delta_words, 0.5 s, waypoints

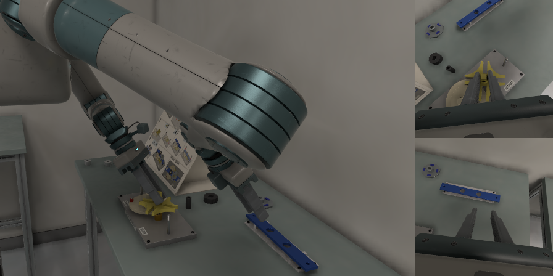R 130 427 832, 51 82 27, 47 0 -88, 38. L -116 507 1047, 56 82 -10, -18 0 -98, 21. Base. Camera 592, 1 30 96, 100 -4 0

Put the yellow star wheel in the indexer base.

R right 0 tipaway 0 L left 1 down 9 close 21 B500500500
